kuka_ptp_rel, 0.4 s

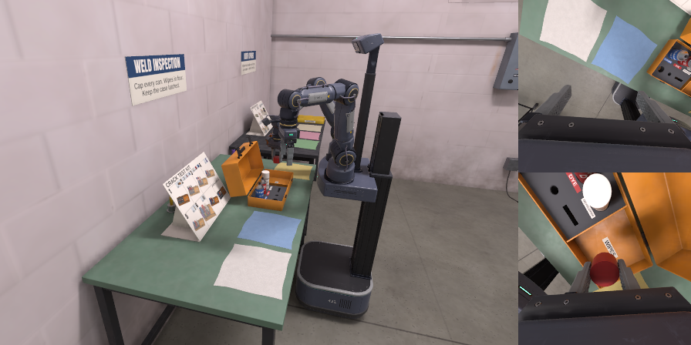R joints -43 46 -9 93 -12 53 -21, 421 50 184, 0 0 -100, 91 -42 0, 42. L joints 18 7 -32 70 -9 89 -29, 296 570 402, 0 0 -100, 36 -93 0, 110. Torso joints 568. Base. Camera 148 1643 804, 21 -89 -40, -97 -24 2

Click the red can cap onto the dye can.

R: PTP_REL {A1 -4.33, A2 9.30, A3 0.66, A4 -14.15, A5 2.54, A6 6.30, A7 2.69}
R: GRIP(40.5)
L: PTP_REL {A1 -0.05, A2 -0.06, A3 0.02, A4 0.15, A5 -0.06, A6 -0.10, A7 0.07}
